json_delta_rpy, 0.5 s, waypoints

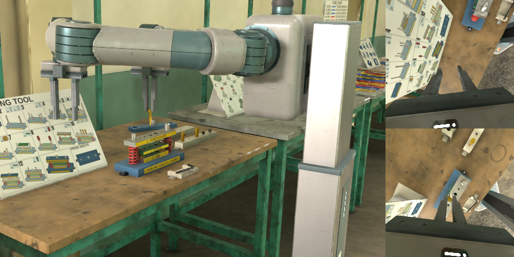R 528 -25 204, -1 0 -100, -97 -24 1, 14. L 614 324 229, 0 0 -100, -96 -28 0, 49. Base. Camera -403 1490 579, 43 -87 -24, -89 -45 3

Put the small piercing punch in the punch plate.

{"right": {"position": {"x": -17.5, "y": 62.2, "z": -1.8}, "rotation": {"roll": 0.4, "pitch": 0.0, "yaw": 2.5}, "grip": 0.00}, "left": {"position": {"x": -0.2, "y": -0.2, "z": 0.1}}}
